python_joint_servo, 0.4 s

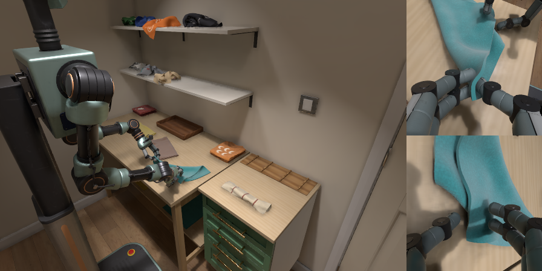R joints -17 -11 86 29 -40 -34, 425 -69 32, 55 42 -72, 79 2 61, 35, tips 0 -26 146, 12 26 147, -12 25 147. L joints -6 3 88 45 -74 13, 414 108 76, 17 -64 -75, -93 -35 8, 0, tips 0 7 143, 12 -6 145, -12 -6 145. Torso joints 878. Base. Camera -109 -893 816, 59 65 -48, 73 -68 -3
right.servo_j([-0.288, -0.192, 1.507, 0.508, -0.693, -0.588])
right.gripper.move(0.035)
right.move_thumb(0.000, -0.026, 0.146)
right.move_index(0.012, 0.026, 0.147)
right.move_middle(-0.012, 0.025, 0.147)
left.servo_j([-0.112, 0.053, 1.543, 0.780, -1.293, 0.225])
left.gripper.move(0.000)
left.move_thumb(0.000, 0.007, 0.143)
left.move_index(0.012, -0.006, 0.145)
left.move_middle(-0.012, -0.006, 0.145)
torso.move(0.878)
base.move(0.000, 0.000, 0.000)

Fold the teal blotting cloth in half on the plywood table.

right.servo_j([-0.270, -0.177, 1.484, 0.571, -0.695, -0.629])
right.gripper.move(0.042)
right.move_thumb(0.000, -0.030, 0.146)
right.move_index(0.012, 0.029, 0.147)
right.move_middle(-0.012, 0.030, 0.147)
left.move_thumb(0.000, -0.013, 0.132)
left.move_index(0.012, 0.009, 0.137)
left.move_middle(-0.012, 0.009, 0.137)
